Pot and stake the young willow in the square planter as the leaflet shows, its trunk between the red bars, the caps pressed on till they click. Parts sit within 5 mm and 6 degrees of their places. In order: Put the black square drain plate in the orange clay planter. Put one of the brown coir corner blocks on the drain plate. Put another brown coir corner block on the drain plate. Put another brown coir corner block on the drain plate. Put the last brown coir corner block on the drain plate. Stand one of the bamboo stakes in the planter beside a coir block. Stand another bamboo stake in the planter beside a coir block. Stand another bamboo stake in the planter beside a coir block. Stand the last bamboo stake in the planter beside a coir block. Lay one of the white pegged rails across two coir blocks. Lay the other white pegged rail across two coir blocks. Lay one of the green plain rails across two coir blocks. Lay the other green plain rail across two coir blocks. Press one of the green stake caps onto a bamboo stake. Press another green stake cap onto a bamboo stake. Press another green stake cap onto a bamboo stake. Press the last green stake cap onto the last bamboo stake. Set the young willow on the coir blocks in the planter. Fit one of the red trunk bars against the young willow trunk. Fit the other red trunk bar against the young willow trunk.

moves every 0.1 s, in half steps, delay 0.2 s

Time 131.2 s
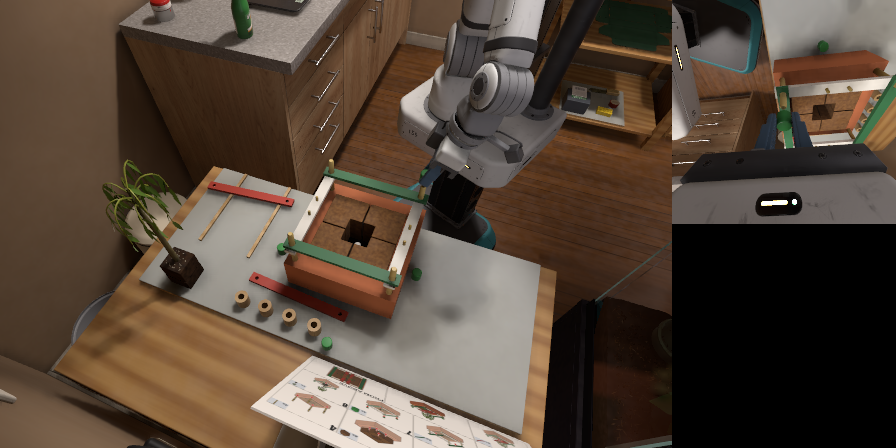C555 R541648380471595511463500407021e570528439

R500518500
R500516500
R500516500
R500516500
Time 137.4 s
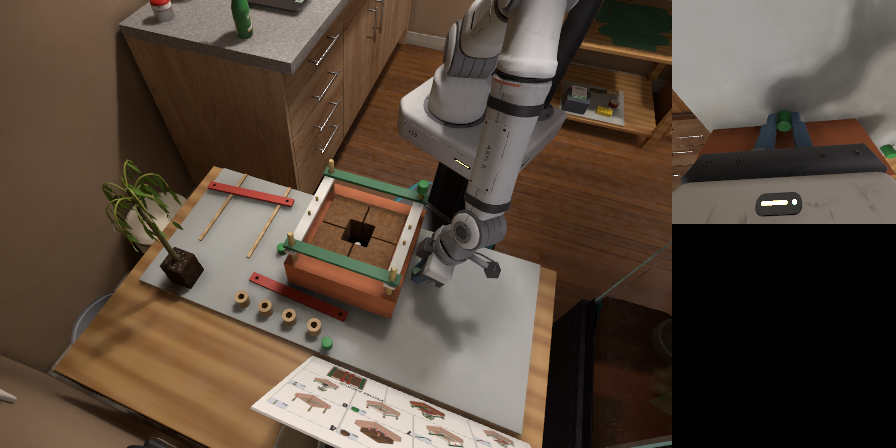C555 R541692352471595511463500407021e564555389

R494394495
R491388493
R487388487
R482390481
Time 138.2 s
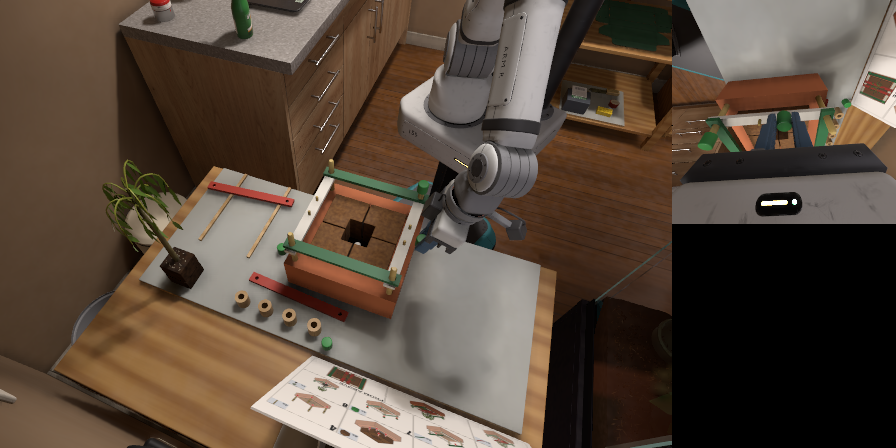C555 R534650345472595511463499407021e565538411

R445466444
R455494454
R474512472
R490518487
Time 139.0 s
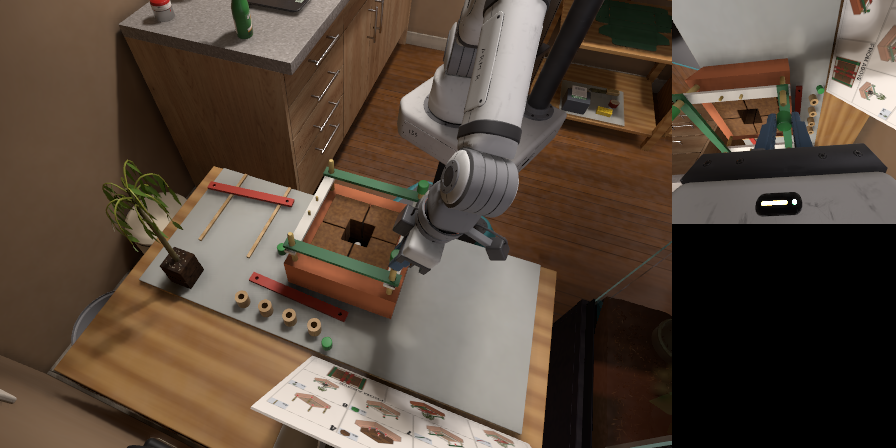C555 R522644333471595511463500407021e560543404

hold
R500510500
R499522502
R499530502
R500528500
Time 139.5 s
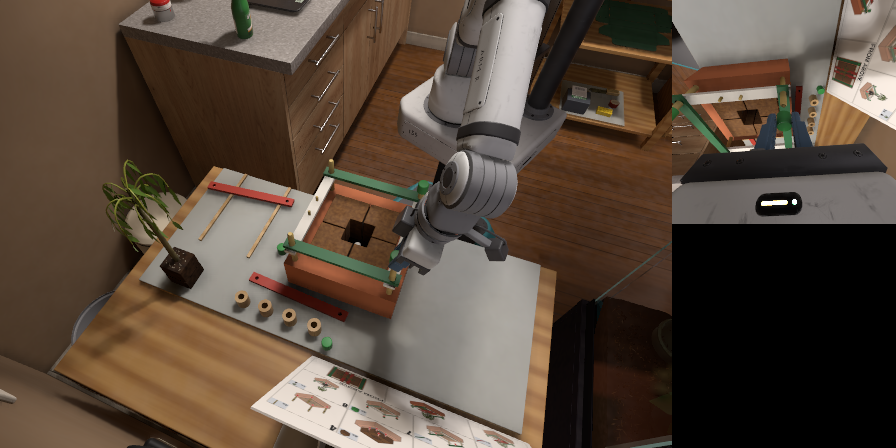C555 R522646333471595511463500407021e559543404

R502522501503500500500
R502518501
R500516500500500500500
R500516500
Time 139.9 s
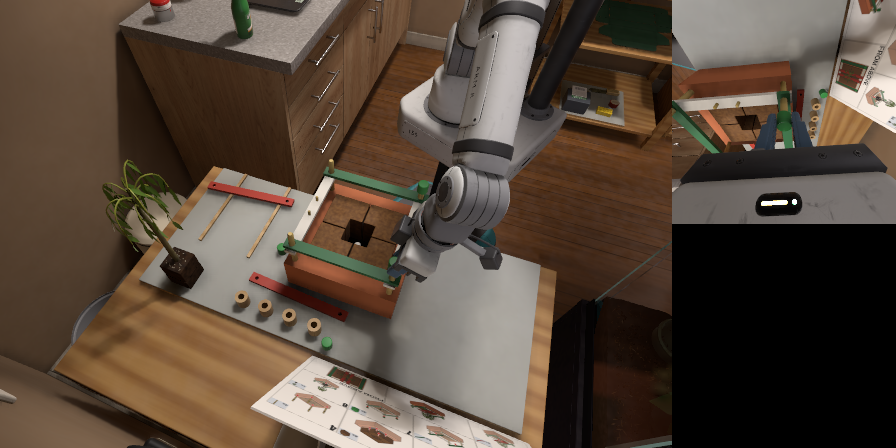C555 R522651333471595512463501407021e559545401

R500516500
R500516500
R500516500
R499520502
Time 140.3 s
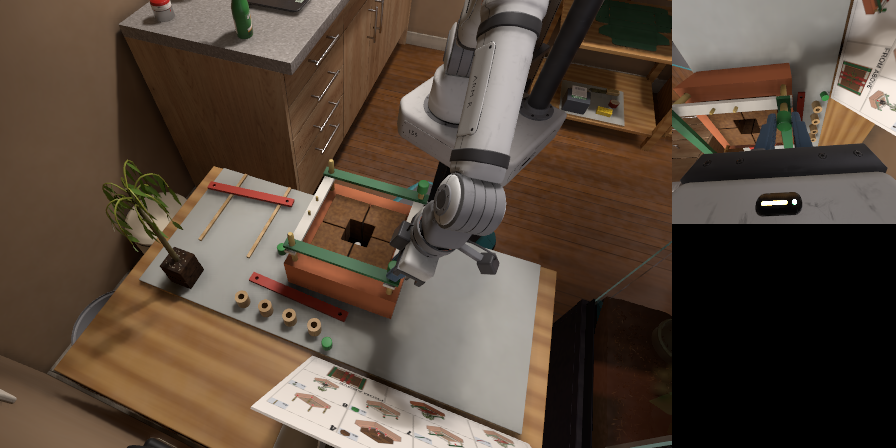C555 R522654333471595512463500407021e559546400

R499520502
hold
hold
hold
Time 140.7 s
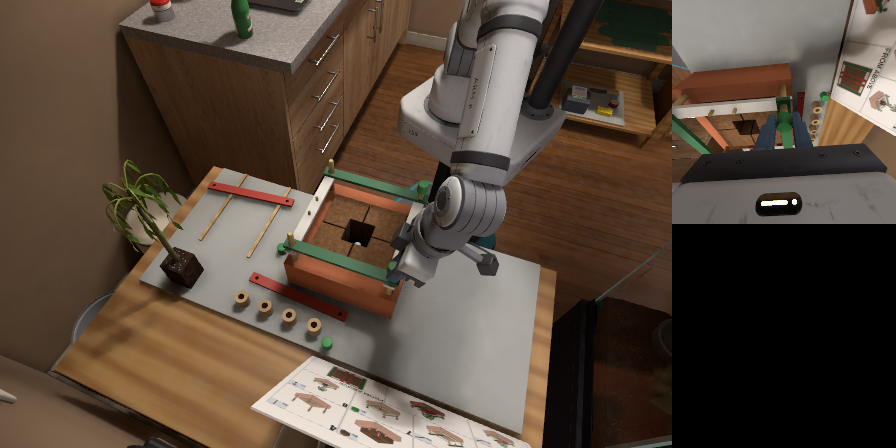C555 R522655333471595511463500407021e559546399

R500504500
R500498500501500498510
R499496502501500498509
hold
hold
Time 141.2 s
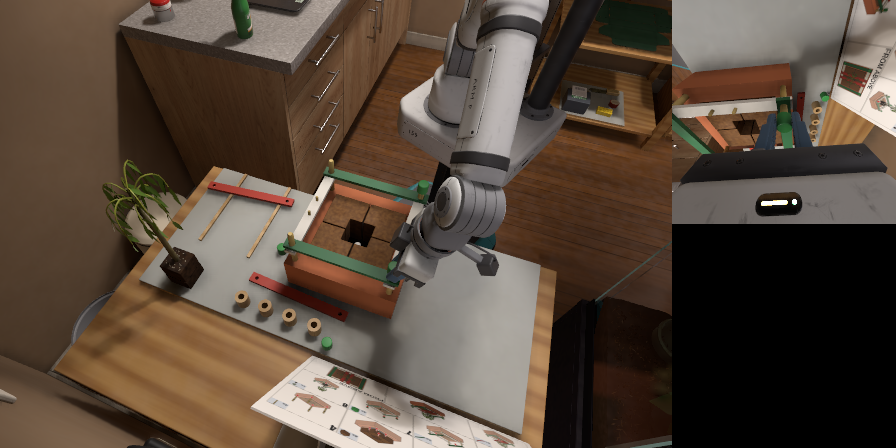C555 R522655333471595512463501407024e559546400

R501496498
R504486498
R504472498500500500504
R502462501
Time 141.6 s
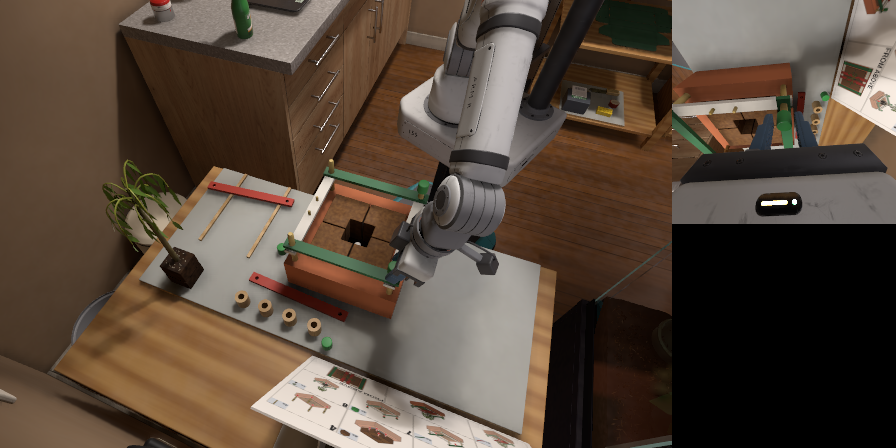C555 R522653333471595512463501407030e559546400

R493458505498500499500
R471464518496500492500
R445474533496500486500
R426486546494500482500
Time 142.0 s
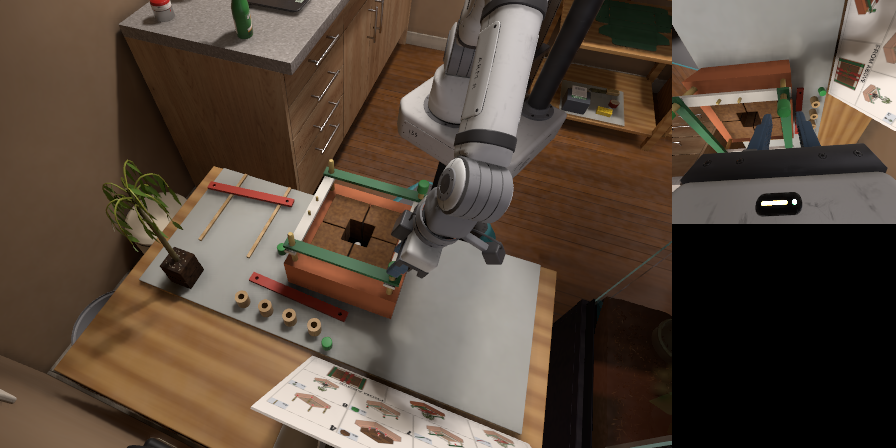C555 R520645334473596511463500407034e558543405

R416492551492500481500
R412496553492500478500
R409498553492500478500
R409502553493500479500
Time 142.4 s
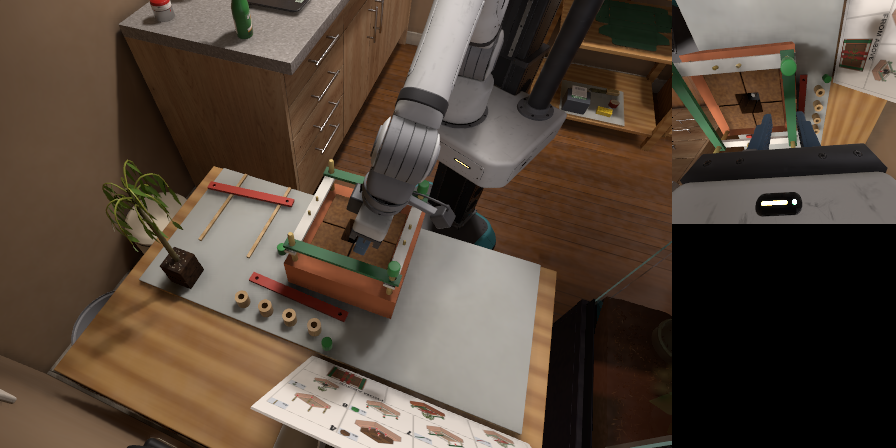C555 R502643346489599505463500407034e549540413

R412504553493500479500
R412514553492500481500
R413526551492502481500
R419544548492500481500
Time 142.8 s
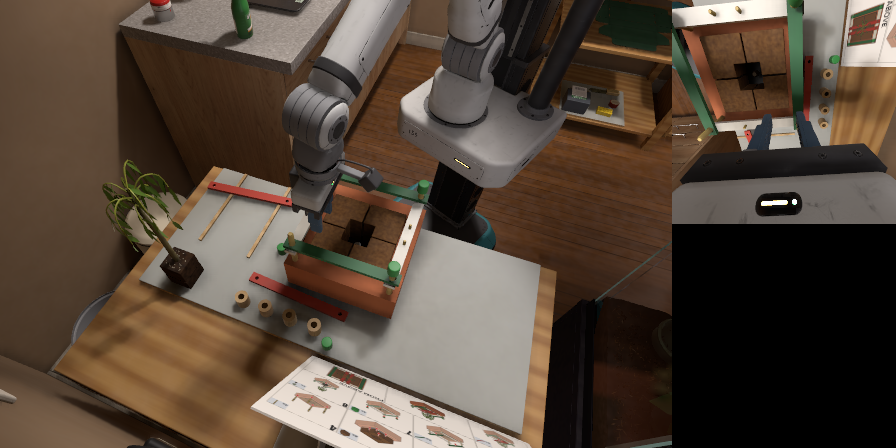C555 R483645357504600499464500407034e538542417

R428558542494500482500
R440574537496500486500
R451586530496500489500
R464596523496500492500
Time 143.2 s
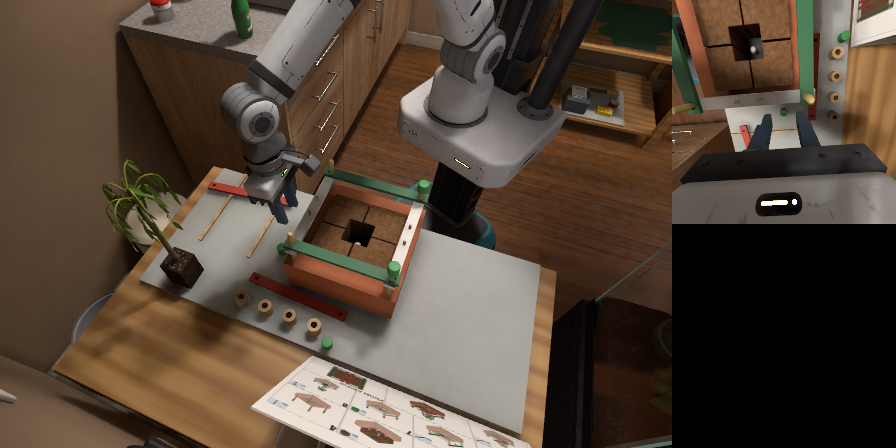C555 R470656365515599495463501407034e523550417

R475598516
R487588507498500499500
R493572505
R496548502
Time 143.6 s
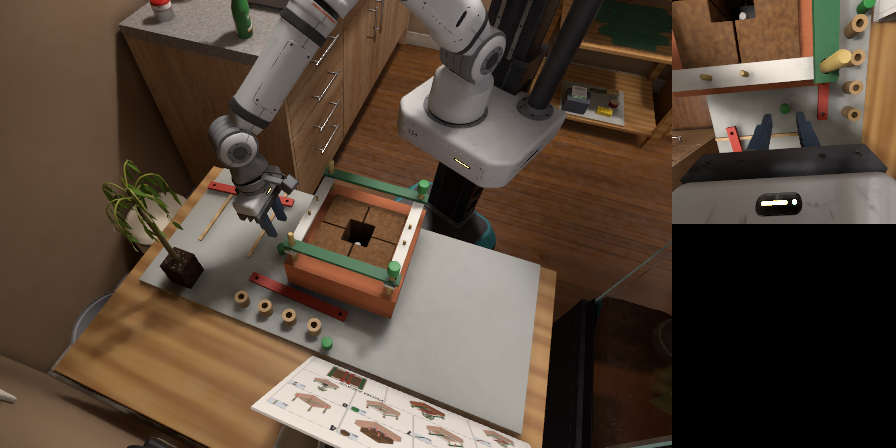C555 R465676368519598493464501407034e512560414

R500530500
R501514498
hold
hold
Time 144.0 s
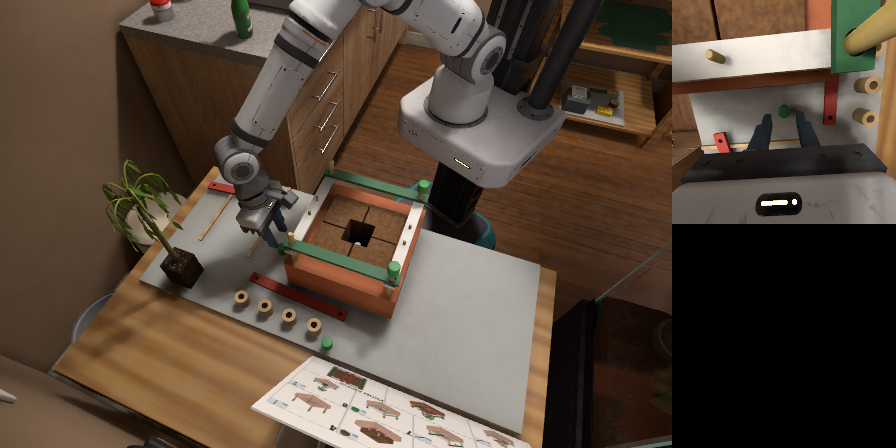C555 R464683368519598493464500407034e509564413

hold
hold
R499508502
R500520503
R500536503500502497500
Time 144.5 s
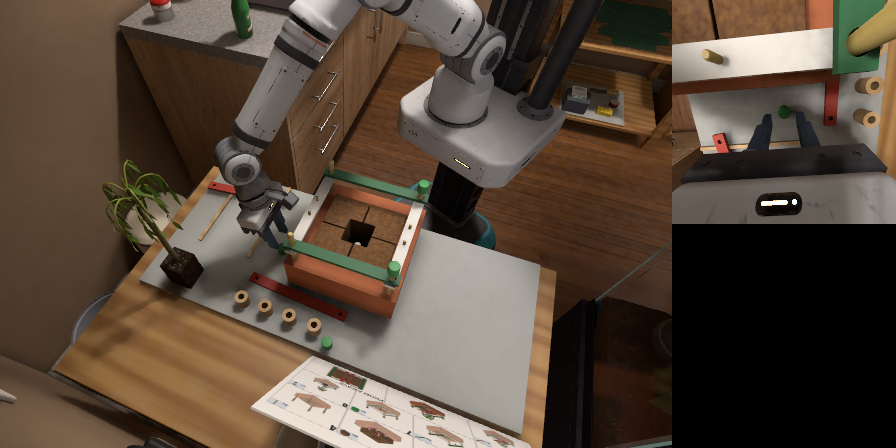C555 R464684368519598493464500407034e509564412

R500544500
R500542500500500500500
R500532500
R502524501
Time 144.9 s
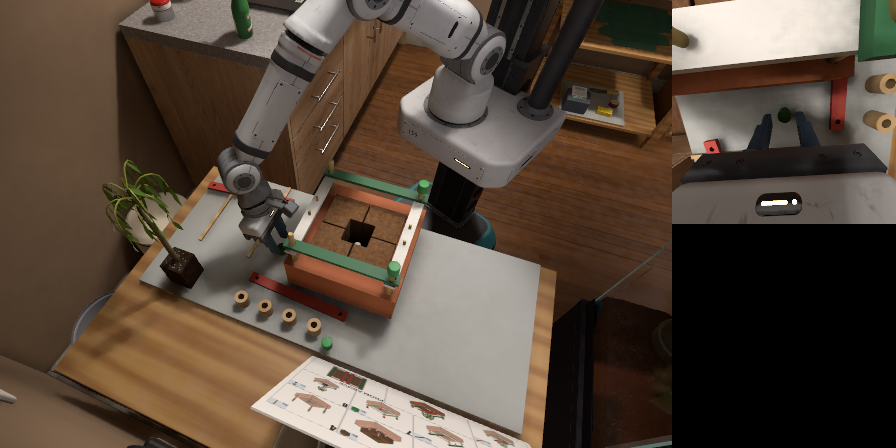C555 R464693369520598493463501407034e506569411

R500518500
hold
hold
hold
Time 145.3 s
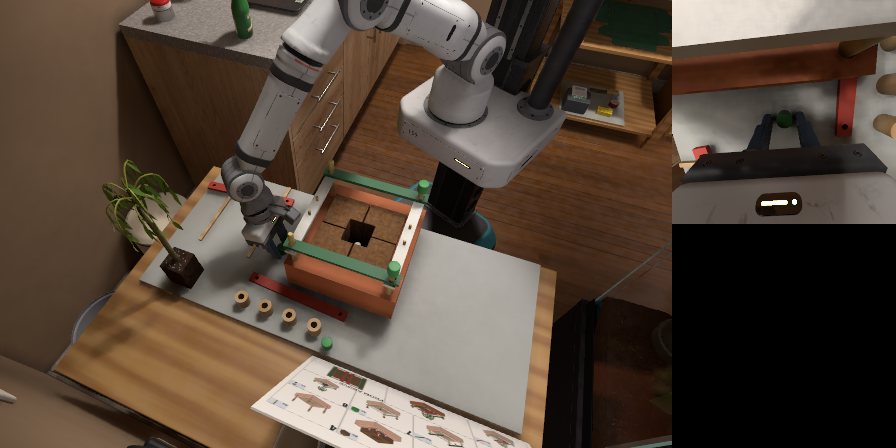C555 R464696369520598493463501407034e505572410

R500500500500500500466
hold
hold
hold
hold
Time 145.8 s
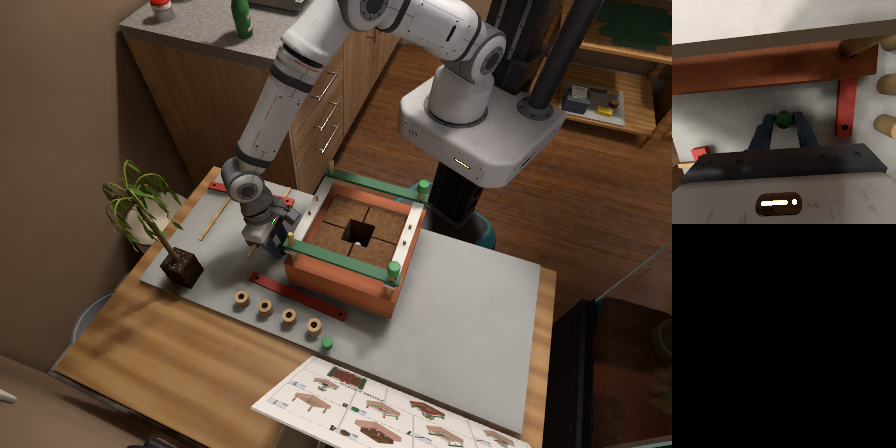C555 R464696368520598493463501407023e505572410

hold
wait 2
R502484501
R502464501
R500432500
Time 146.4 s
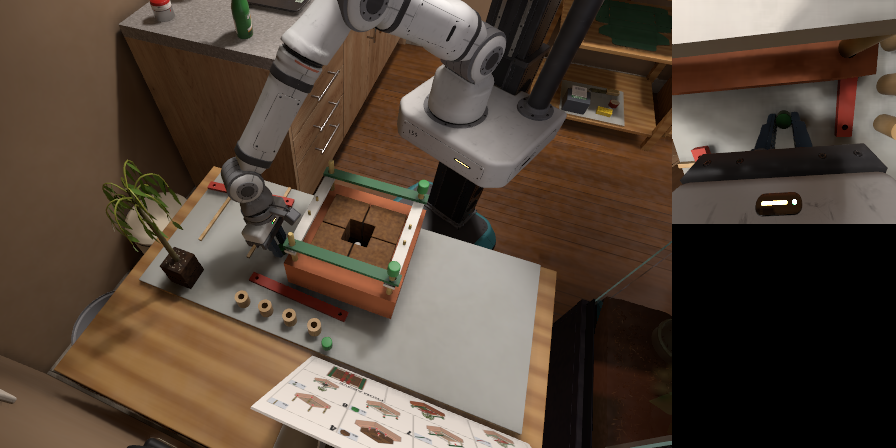C555 R464696368520598493463501407021e505571410

R501408498
R502392497
R505386497
R506384492
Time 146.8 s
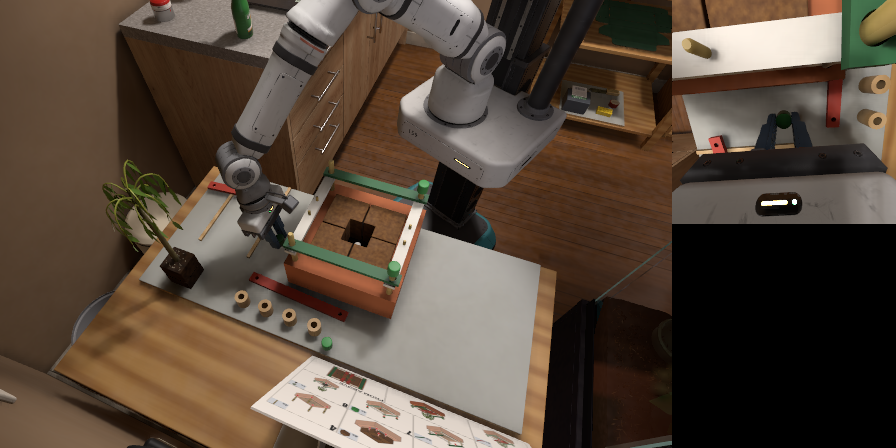C555 R464680368520598493463500407021e511561414

R507384488
R512386482
R516392474
R526410457
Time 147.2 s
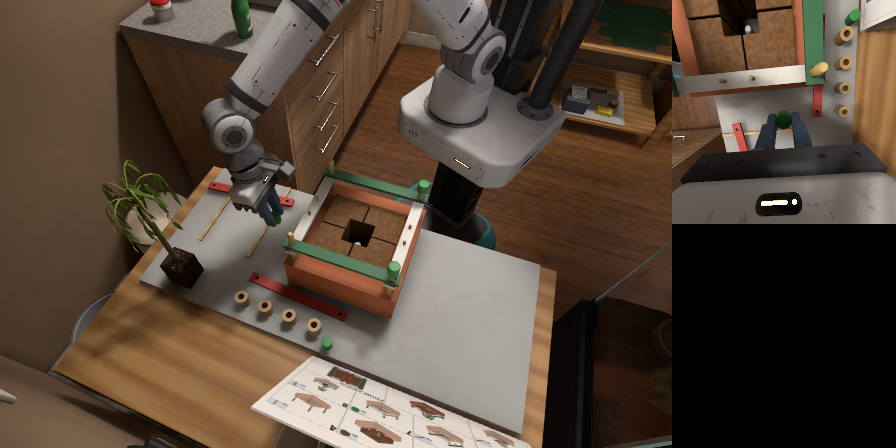C555 R466656366519598492463500407021e520551418

R535434443
R537476440
R533508449
R519526469
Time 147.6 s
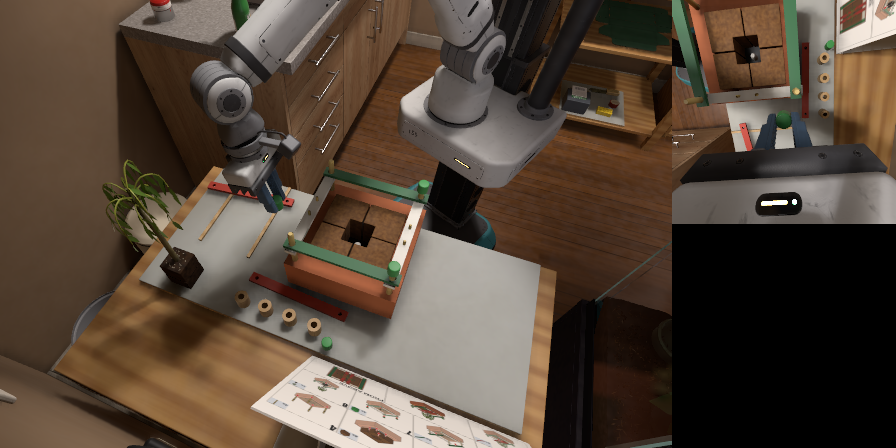C555 R471640357519598493463501407021e526549416

R507526488
R503516500
hold
hold
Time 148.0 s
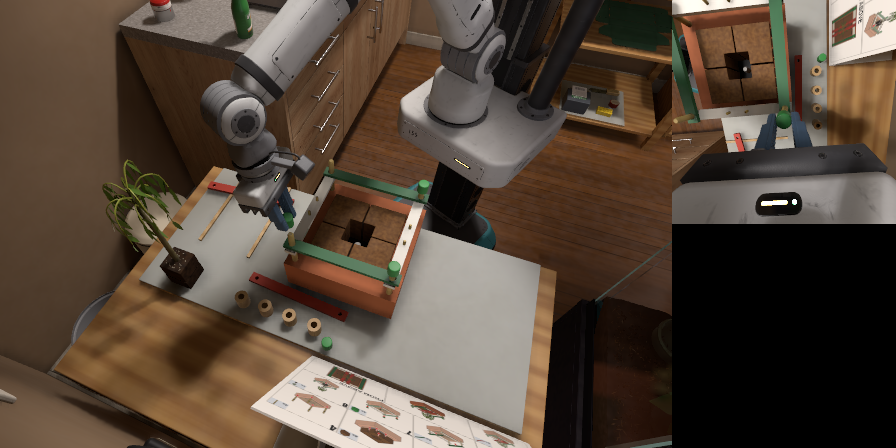C555 R475644351520598493463501407021e526550414

hold
hold
R499512502
R499522502
R498530499
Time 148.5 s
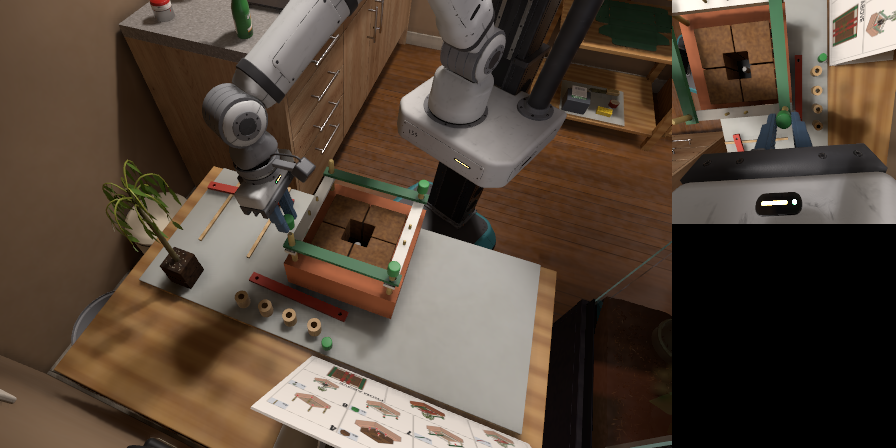C555 R475644351520598493463500407021e525551413

R498528499499500502500
R500524500
R502516501
R500514500
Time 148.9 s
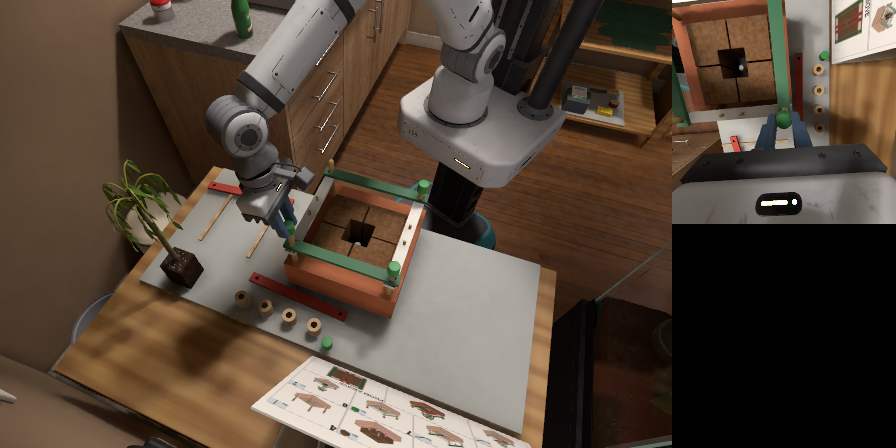C555 R475650351519598492463500407021e524552412

R500516500
R500518500
R500516500
R500516500
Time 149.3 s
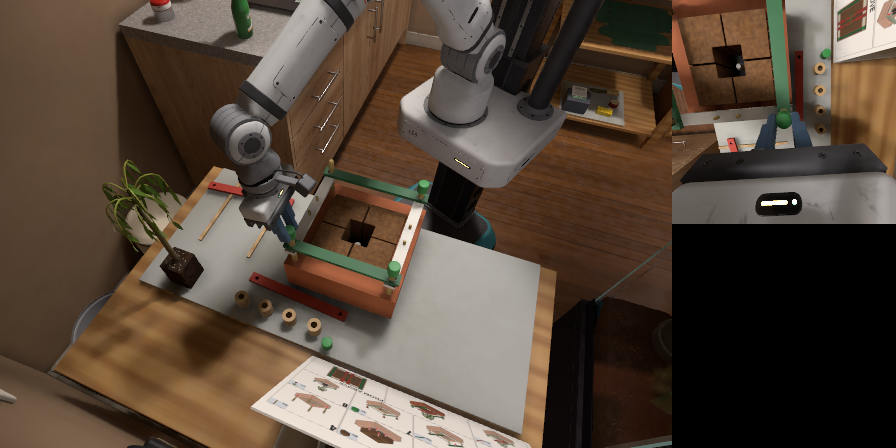C555 R475654351519598492463500407021e523553412

R500520500
R502522501
hold
hold
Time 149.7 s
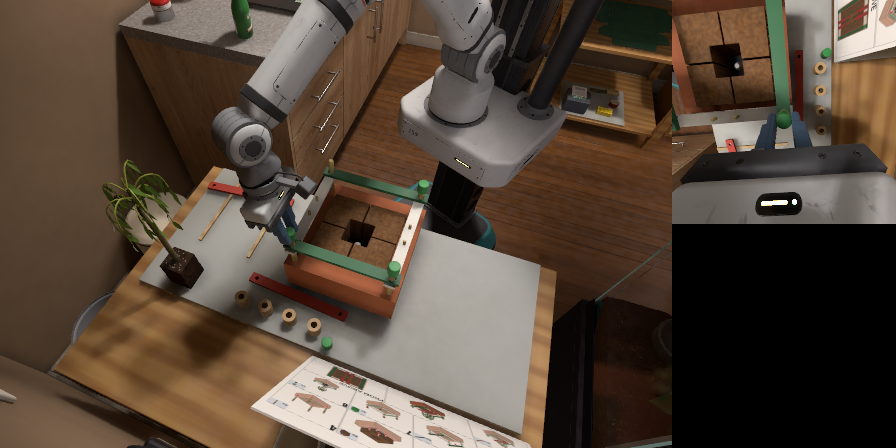C555 R474655351519598492463499407021e523553411

R500516500
R500514500
R500506500
R502500501502500501510
R503498500502500501509
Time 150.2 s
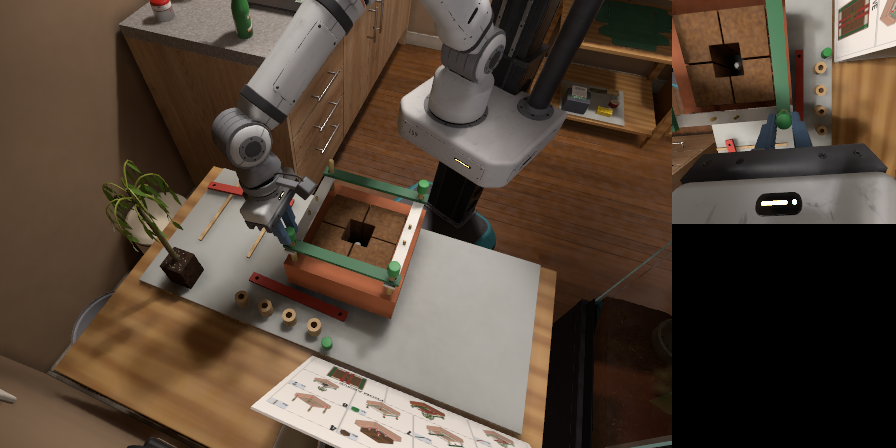C555 R474655351519598492463500407021e523554411

hold
hold
R497496500
R497486500
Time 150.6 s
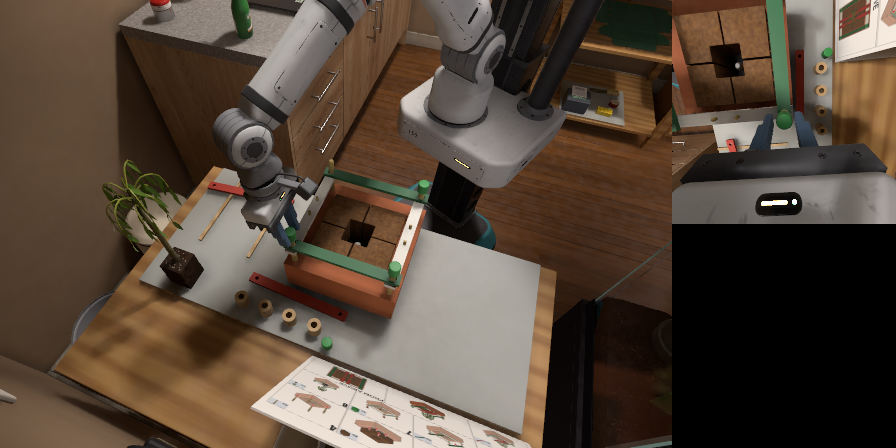C555 R475655351519598492463500407030e523553411

R497472500500500500504
R498458499500502500500
R503456492498504499500
R513470474500514497500
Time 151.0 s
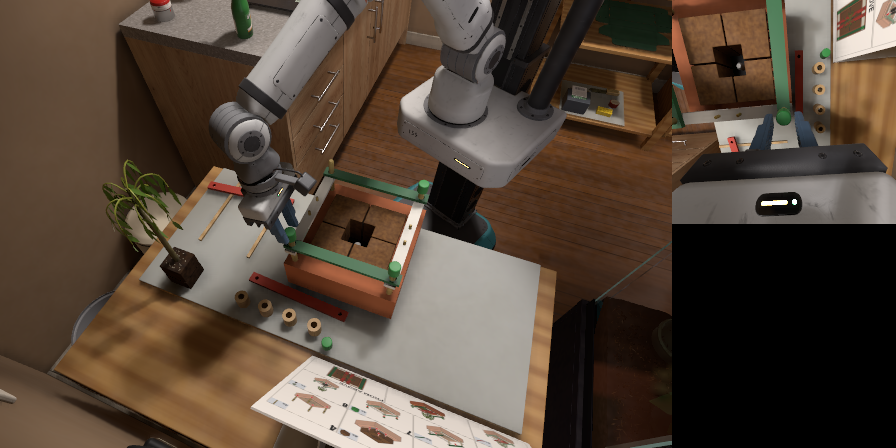C555 R474650351519598492463500407034e524552413

R523486455498524496500
R530502437498532496500
R533510432497536495500
R533516429497538495500
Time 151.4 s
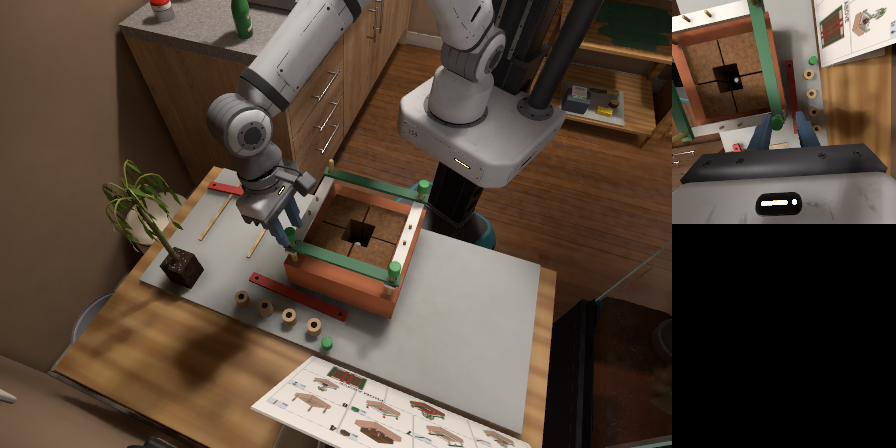C555 R478646343519597488449500414034e527552410

R534520428495538496500
R534530428495538496500
R533542429495536496500
R529560434495534496500
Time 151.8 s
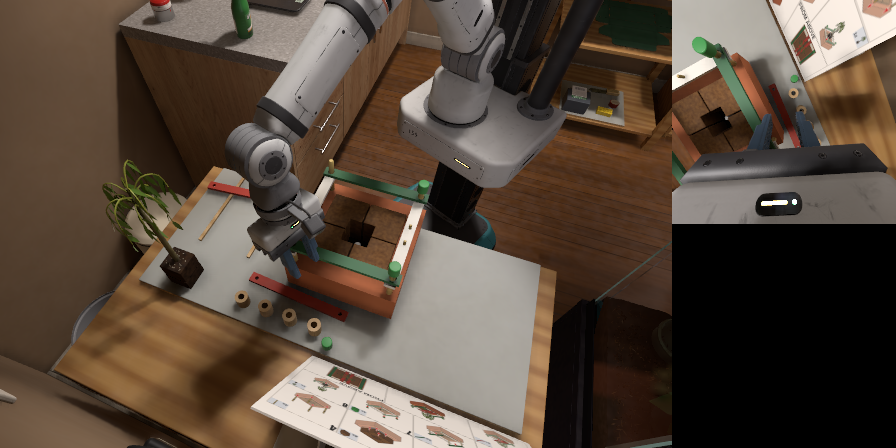C555 R485650328518596481427500431034e528555404

R528578443495530496500
R520592455497524498500
R514598470497516500500
R506590482497510500500
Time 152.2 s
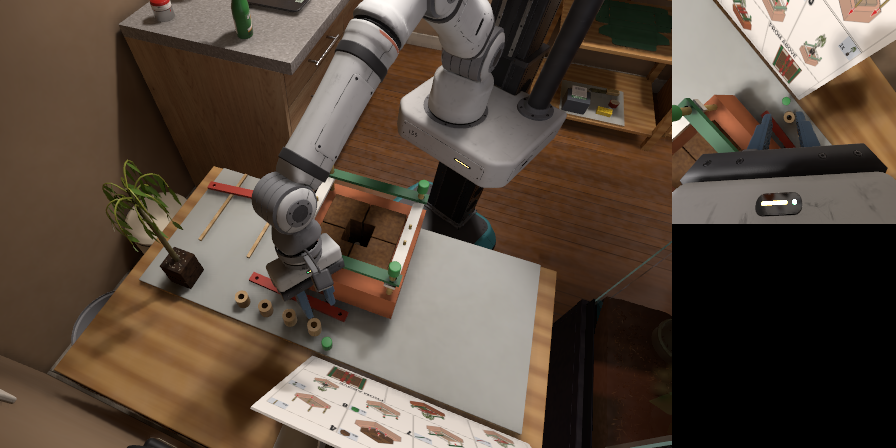C555 R490666316516595475414501448034e528563395

R505572491
R502550497
R500530500
R500514503
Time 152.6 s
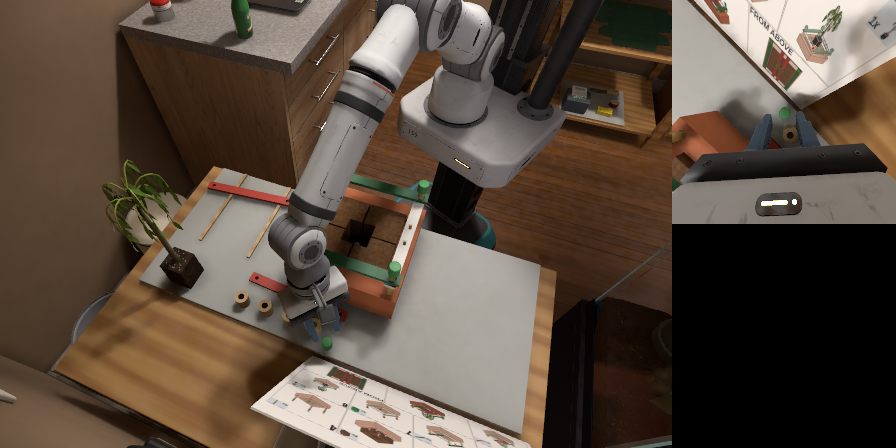C555 R491681313515595473412500452034e526571390

hold
hold
R500498500500502500500
hold
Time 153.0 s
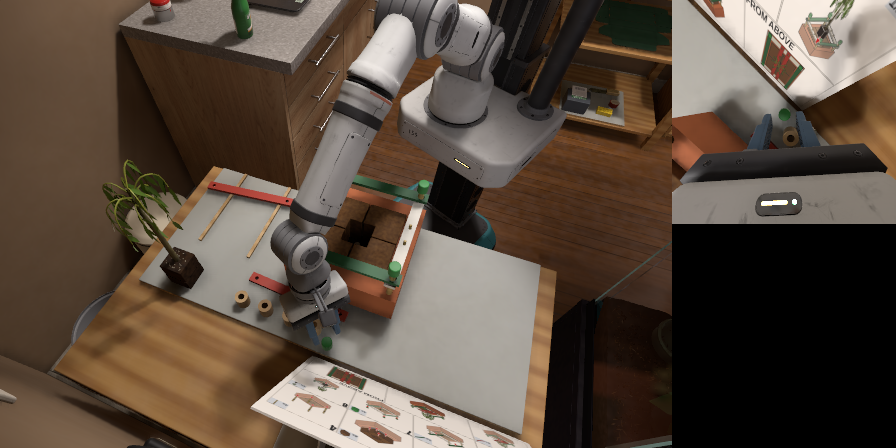C555 R491683313515595473412500452034e526572390

R500500500500500500500
hold
hold
R500508500
R500520500
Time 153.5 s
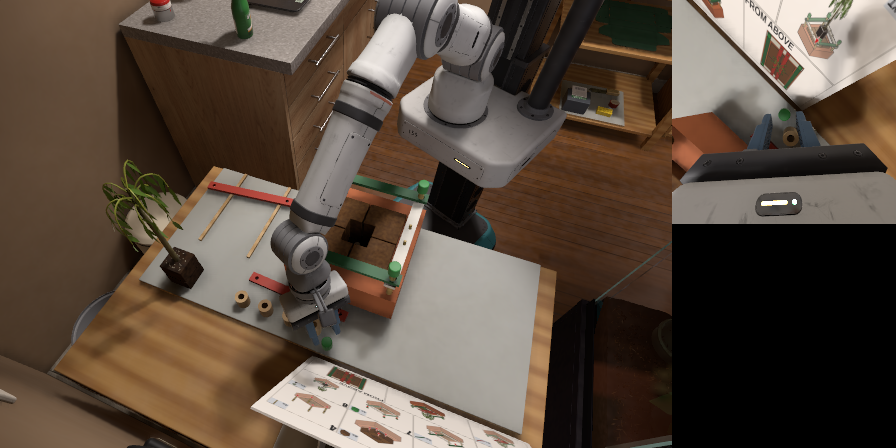C555 R491683313515595473412500453034e526572390

R500534500
R502542501
R502542501
R500534500
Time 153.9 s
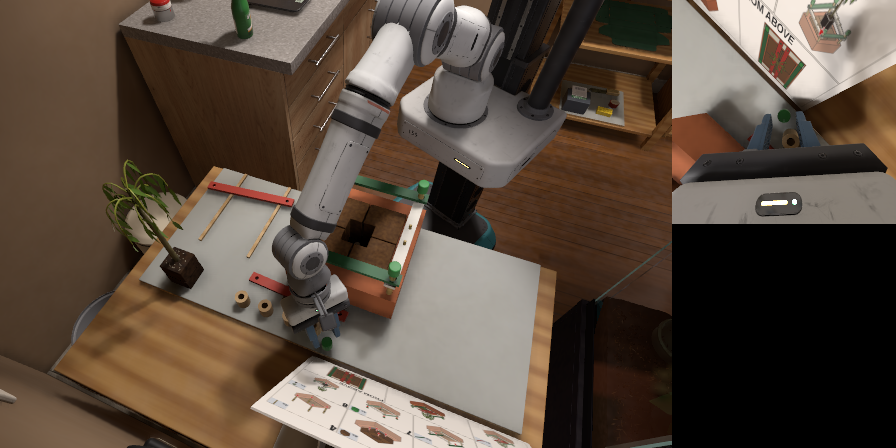C555 R491689313515595473412500453034e524575388

R500524500
R500516500
R500508500
hold
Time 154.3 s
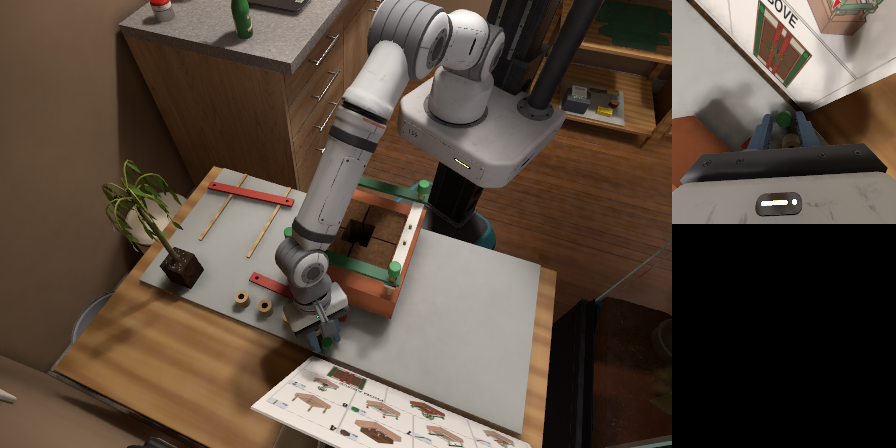C555 R491695313515595473412500453034e523579386

hold
R500500500500500500466
hold
hold
hold
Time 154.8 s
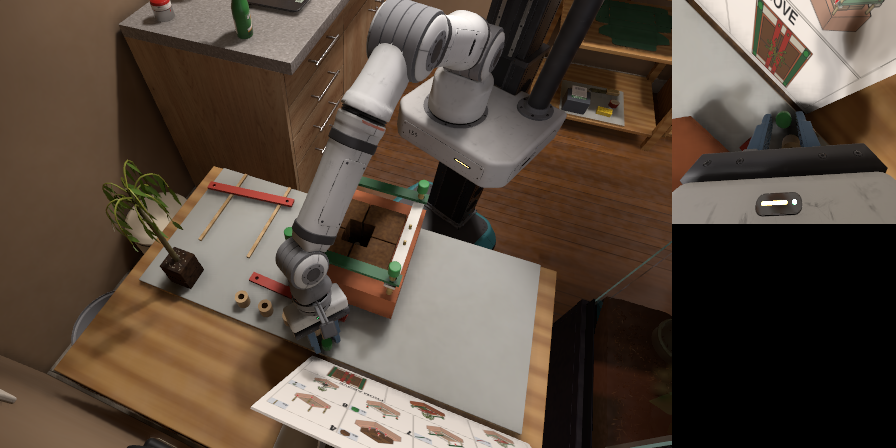C555 R491696313515595473412500453025e523579386

hold
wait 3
R502484501
R502466501
R501436506
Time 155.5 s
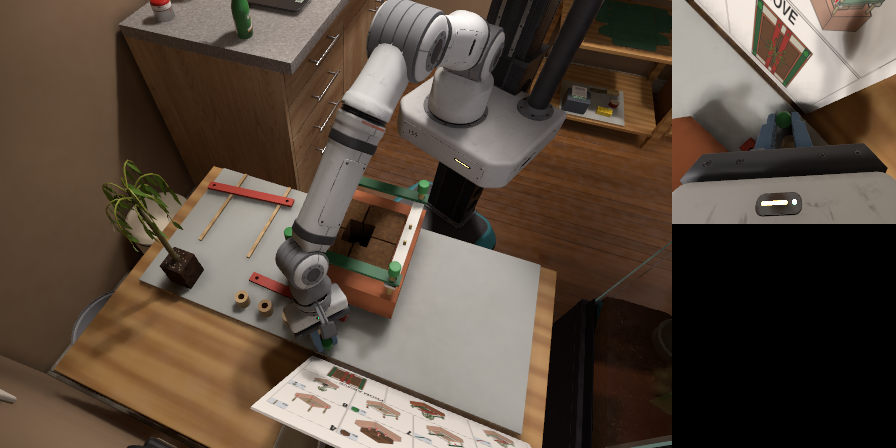C555 R491695313515595473412500453021e523578386

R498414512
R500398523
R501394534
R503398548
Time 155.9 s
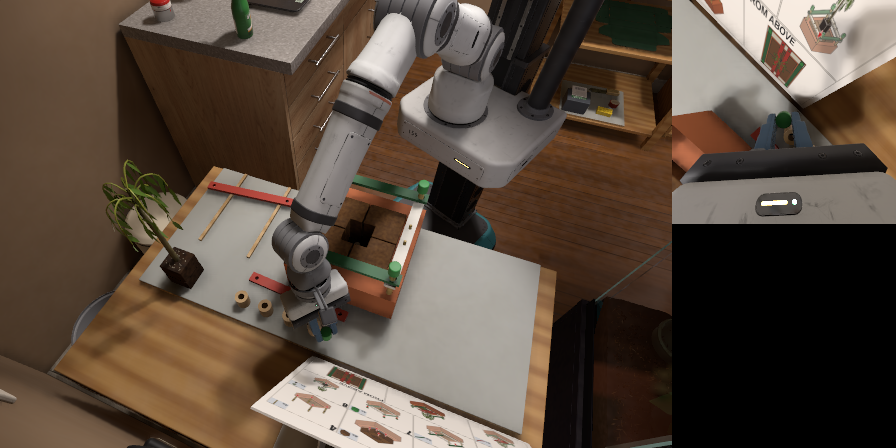C555 R491679315514595473412500453021e527568392

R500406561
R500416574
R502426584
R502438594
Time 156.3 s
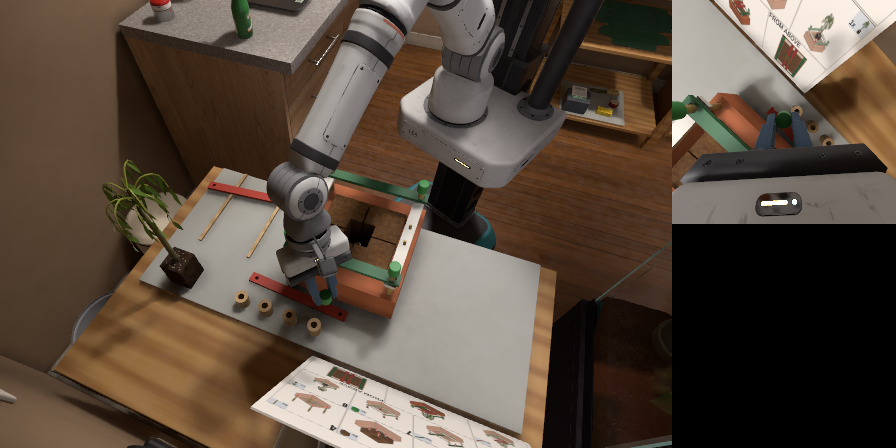C555 R492659328514595473412500453022e532553405

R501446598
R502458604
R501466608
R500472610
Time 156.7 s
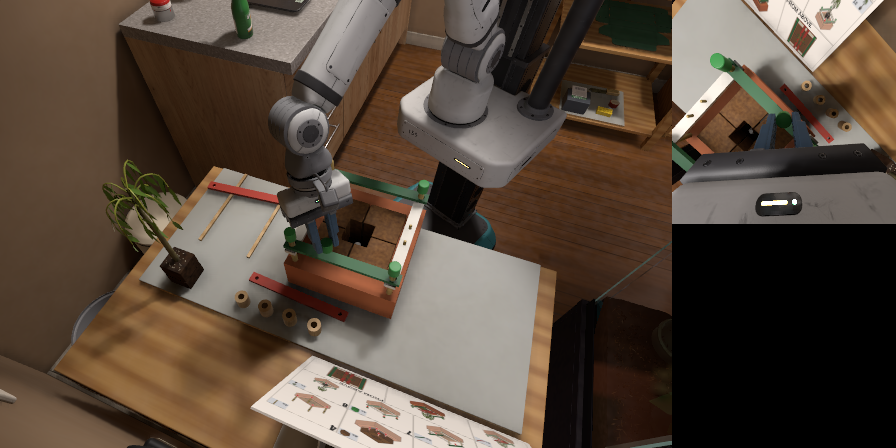C555 R493647348514595472412500453021e537541420

R500476610
R501480611
R503482612
R500486612
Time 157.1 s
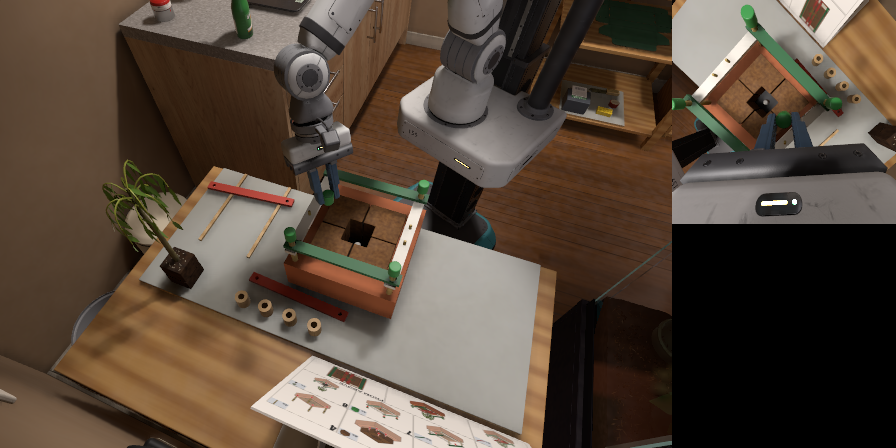C555 R493642370514595472412500453021e544533434

R500494610
R501506595
R502514575
R500520546
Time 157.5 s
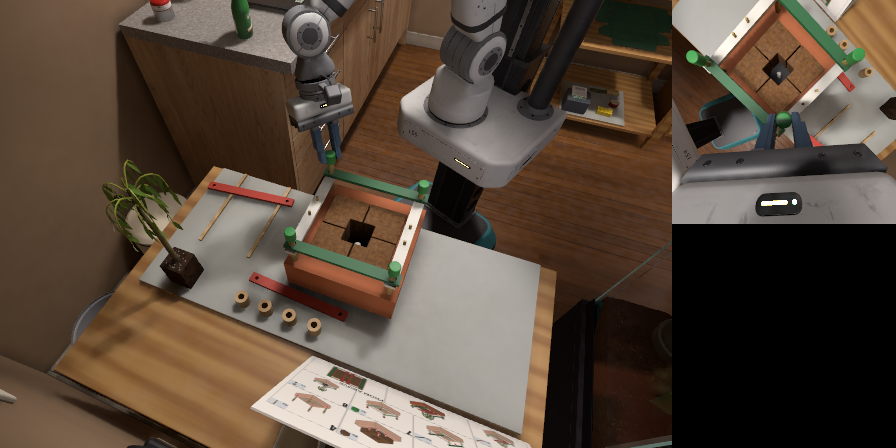C555 R494641392515595472412500453021e550529445

R498520522
R499514507
hold
hold
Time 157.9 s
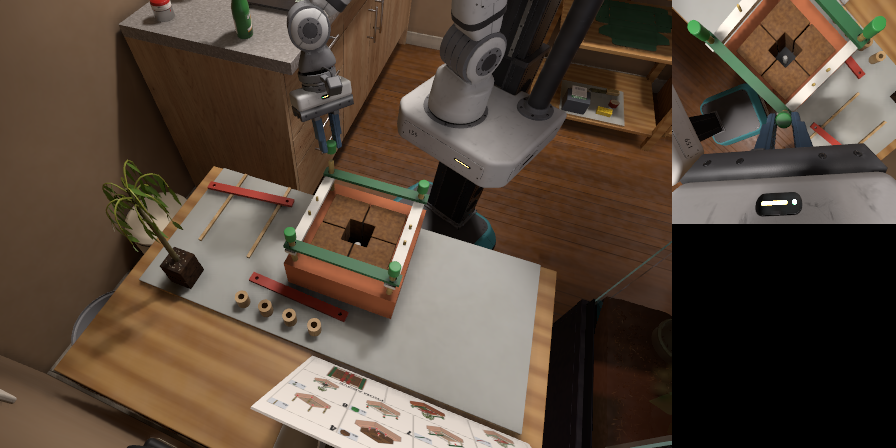C555 R494644399515595473412500453021e549529447

hold
hold
R500512500
R500522500
R497528500
